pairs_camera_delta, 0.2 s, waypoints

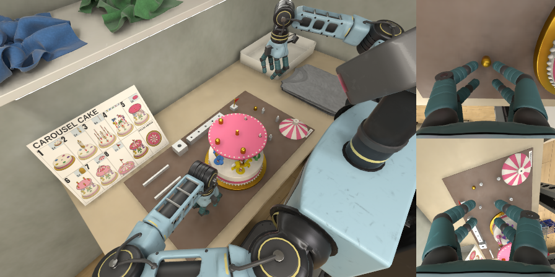R 260 -270 885, 6 61 79, 48 68 -56, 31, tips 18 -24 131, 19 24 131, -19 24 131, -19 -24 131. L -3 240 799, 6 62 78, 71 -57 40, 23, tips 19 19 131, 19 -20 131, -19 -19 132, -19 20 131. Base. Camera 1664, -6 -61 -79

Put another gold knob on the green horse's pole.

R: position x=+0 y=+0 z=+0 grip=+1 thumb thumb_x=+0 thumb_y=+0 thumb_z=+0 index index_x=+0 index_y=+0 index_z=+0 middle middle_x=+0 middle_y=+0 middle_z=+0 ring ring_x=+0 ring_y=+0 ring_z=+0 | L: position x=+1 y=+7 z=+12 rotation rx=+0.3 ry=-0.2 rz=+0.2 grip=-10 thumb thumb_x=+0 thumb_y=-6 thumb_z=-2 index index_x=+0 index_y=+10 index_z=-3 middle middle_x=+0 middle_y=+10 middle_z=-3 ring ring_x=+0 ring_y=-10 ring_z=-3 | base forward=+0 left=+0 turn_left=+0.0
